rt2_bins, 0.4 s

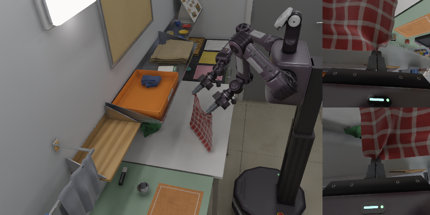R 561 -20 296, 67 45 -59, -56 83 0, 2. L 442 161 294, 67 45 -59, -56 83 0, 2. Base. Camera 258 1483 1324, 27 -76 -59, -96 -28 -8

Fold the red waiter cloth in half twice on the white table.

0 143 147 149 136 118 117 254 150 152 150 136 118 117 253 128 128 128
